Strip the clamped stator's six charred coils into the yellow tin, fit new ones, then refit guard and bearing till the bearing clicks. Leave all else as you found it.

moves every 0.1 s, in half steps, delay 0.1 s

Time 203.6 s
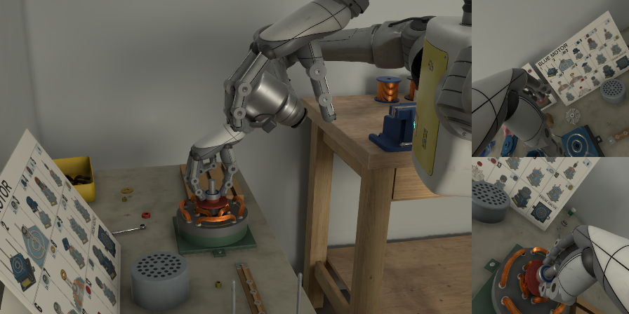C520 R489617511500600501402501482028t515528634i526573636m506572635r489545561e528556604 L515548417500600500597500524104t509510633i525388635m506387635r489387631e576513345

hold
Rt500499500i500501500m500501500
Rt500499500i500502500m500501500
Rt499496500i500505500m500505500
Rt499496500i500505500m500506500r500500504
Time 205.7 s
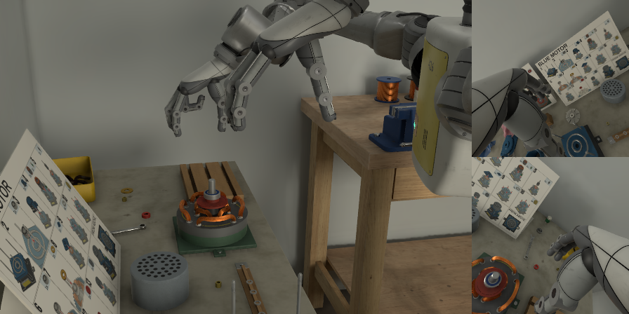C520 R482586530501600500402501482079t511503634i526598636m507598636r489543571e541532618 L516548417500600500597500524104t509510633i525388635m506387635r489387631e576513345

R495488518
hold
hold
hold
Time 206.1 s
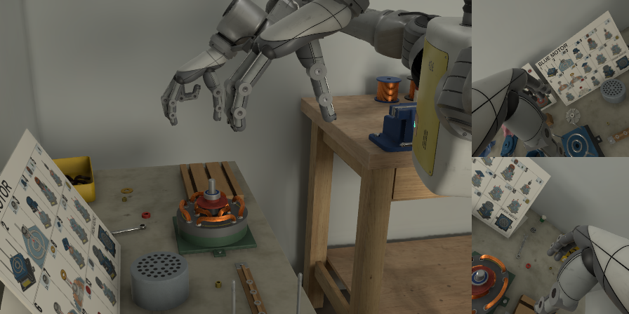C520 R480583535500600500402501482079t511503634i526598636m507598636r489543571e544530620 L516548417500600500597500524104t509510633i525388635m506387635r489387631e576513345

hold
hold
hold
hold
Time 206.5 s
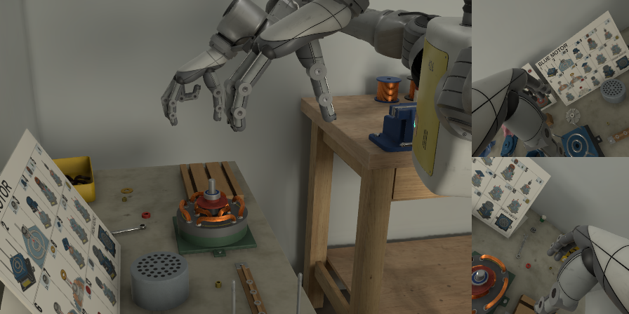C520 R480583534500600501402501482079t511503634i526598636m507598636r489543571e544530620 L516548417500600500597500524104t509510633i525388635m506387635r489387631e576513345

hold
hold
hold
hold
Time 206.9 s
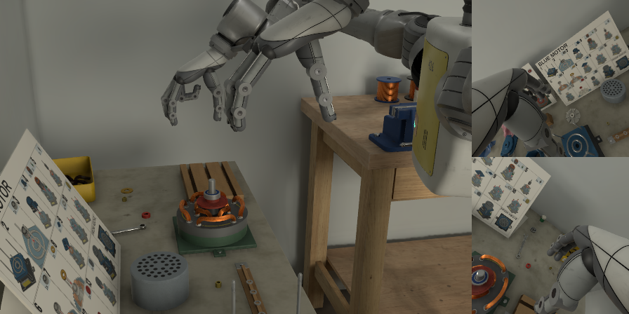C520 R480583534500600501402501482079t511503634i526598636m507598636r489543571e544530620 L516548417500600500597500524104t509510633i525388635m506387635r489387631e576513345

done
